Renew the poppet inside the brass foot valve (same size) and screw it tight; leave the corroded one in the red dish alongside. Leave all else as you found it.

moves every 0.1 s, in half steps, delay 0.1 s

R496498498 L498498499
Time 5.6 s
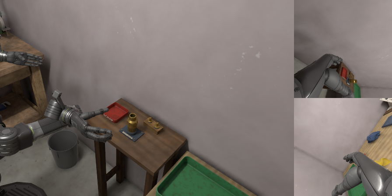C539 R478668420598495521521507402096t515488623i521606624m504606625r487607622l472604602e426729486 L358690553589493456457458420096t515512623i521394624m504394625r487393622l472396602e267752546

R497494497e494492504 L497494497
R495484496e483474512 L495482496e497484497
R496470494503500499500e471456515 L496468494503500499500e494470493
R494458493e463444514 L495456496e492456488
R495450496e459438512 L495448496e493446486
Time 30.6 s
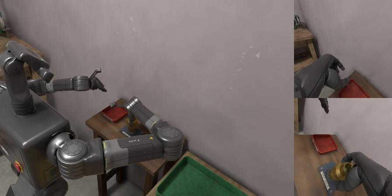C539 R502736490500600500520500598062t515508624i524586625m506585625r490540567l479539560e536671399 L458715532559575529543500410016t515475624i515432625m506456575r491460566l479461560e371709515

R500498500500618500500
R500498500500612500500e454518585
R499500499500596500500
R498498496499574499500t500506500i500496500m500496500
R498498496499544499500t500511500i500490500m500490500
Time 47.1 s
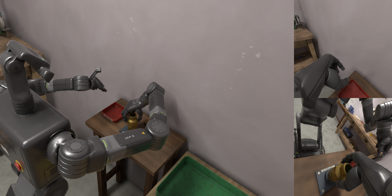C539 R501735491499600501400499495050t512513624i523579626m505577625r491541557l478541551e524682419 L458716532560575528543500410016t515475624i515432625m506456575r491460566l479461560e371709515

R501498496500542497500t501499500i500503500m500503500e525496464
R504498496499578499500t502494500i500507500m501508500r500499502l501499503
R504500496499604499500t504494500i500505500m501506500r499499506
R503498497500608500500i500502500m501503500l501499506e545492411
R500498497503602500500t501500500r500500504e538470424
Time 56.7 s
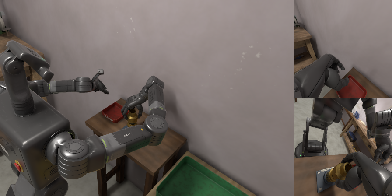C539 R502726490500600500401500487049t516514624i523578626m506578625r490543556l478542551e524679421 L463716526559577525538500408016t515475624i515432625m506456575r491460566l479461560e377710514

R547466446501528501500 L574500414499522507500e584500483
R564488431500534503500 L576500412499522507500e583502476
R568496427499536501500 L579502412499522507500e582500473
R565500427500538500500t502534491i498483497 L577504416497522506500e578498469
R564502428500538500500 L571510424497520506500e568500468
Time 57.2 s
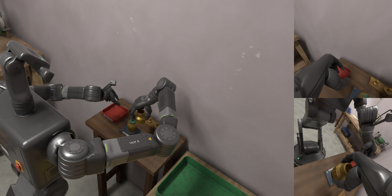C539 R514718478500600500400500510049t515514624i524577625m506578625r490543556l478542551e534676404 L483717505558580513520501402016t515475624i515432625m506456575r491460566l479461560e398711509

R562500430500538500500 L557520441497516503500e550504470
R564500431500538500500 L544534461499510501500e530510476
R564500431500538500500 L532546480500506500500
R561500431500536500500 L525548493
R558500434499534499500 L518544498
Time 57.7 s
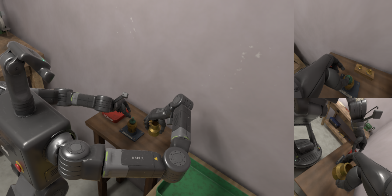C539 R531720460500600501409499542049t515514624i524578625m506578625r490543556l478542551e539677378 L497724491557582505509500400016t515475624i515432625m506456575r491460566l479461560e409712502

R554500438499532499500 L513538501
R539498455500524500500 L506522500
R524496471500516500500e497488465
R509496487500508500500e499492486
Re500496494
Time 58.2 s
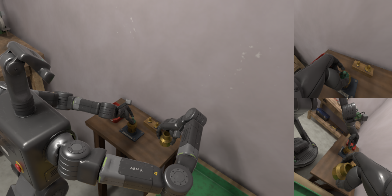C539 R543720447500600501422500563049t515514624i524578625m506578625r490543556l478542551e539676362 L501732491557582505508500400016t515475624i515432625m506456575r491460566l479461560e409715499

hold
hold
R499496499
hold
hold
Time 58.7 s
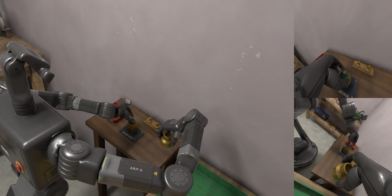C539 R544721446500600501423500564049t515514624i524578625m506578625r490543556l478542551e539675362 L501732491557582505508500400016t515475624i515432625m506456575r491460566l479461560e409715499

L494496500
hold
L496498502
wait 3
Lt500495500i500505500
hold
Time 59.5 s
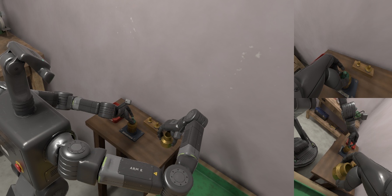C539 R544721446500600500423500564049t515514624i524578625m506578625r490543556l478542551e539675362 L501732491557582505508500400015t515475624i515432625m506456575r491460566l479461560e409715500

Lt500495500i500505500
Lt500496500i501505500
Lt500496500i501505500
Lt500496500i501505500
Lt499496500i500505500
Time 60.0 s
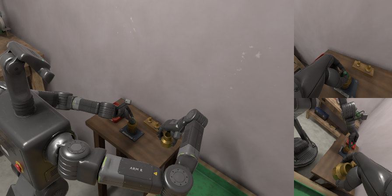C539 R544721446500600500423500564049t515514624i524578625m506578625r490543556l478542551e539675362 L501732491557582505508500400004t515467624i516440626m506456574r491460566l479461560e409715500

Lt499496500i500505500
Lt500499499i500503499
Lt501494498i501507497m500500498r499500499l500500499
Lt501492497i501509496m500500497r500500497l501500497
Li501507497m500500497
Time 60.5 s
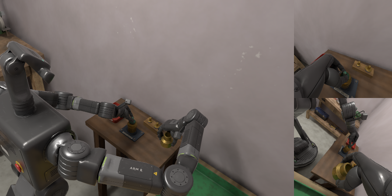C539 R544721446500600500423500564049t515514624i524578625m506578625r490543556l478542551e539675362 L501732491557582505508500400001t515466624i516444625m506456574r490460565l479461559e409715500

L496486499t501491498i501507498m500500497r500500497
L496468499m500500497r500500497l501500497e510484507
L493452505500500500500i501508498m500500497e515476511
L488446510499498501500m500500497r500500497e513474512
L473460527497490506500m500500497r500500497l500500498
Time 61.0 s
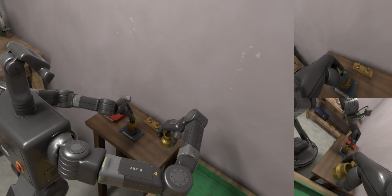C539 R544721446500600500423500564049t515514624i524578625m506578625r490543556l478542551e539675362 L500726491557582505508500400001t515465624i516443626m506456569r491460561l480461555e410713501

L451484547498480511500
L435512565496474516500m500500497r499499498l500499498
L429522571496472516500e463482534
L426526574496472516500e457456553
L425528575498474514500m500499497r500499499l500499499e451456550
